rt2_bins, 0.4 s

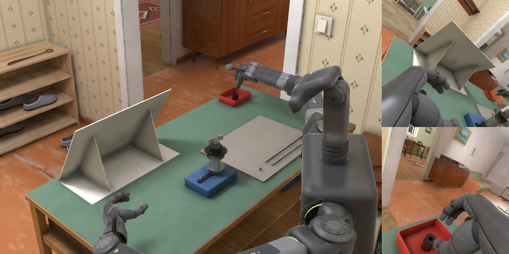R 377 -930 110, 31 -37 -88, 7 -91 41, 33, tips 15 23 125, 24 71 125, 6 71 125, -10 40 66, -21 39 59. L 552 40 149, -42 -89 -15, -91 42 0, 55, tips 15 -12 124, 24 -81 126, 6 -81 125, -10 -40 66, -22 -39 59. Base. Camera 177 1050 991, 18 -85 -49, -98 -21 0

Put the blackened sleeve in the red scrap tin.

0 104 178 159 158 131 129 165 128 128 128 128 128 128 128 128 128 128 128 128 128 128 128 128 128 128 128 128 128 111 128 128 128 128 128 128 128 128 128 128 128 128 128 128 128 128 128 128
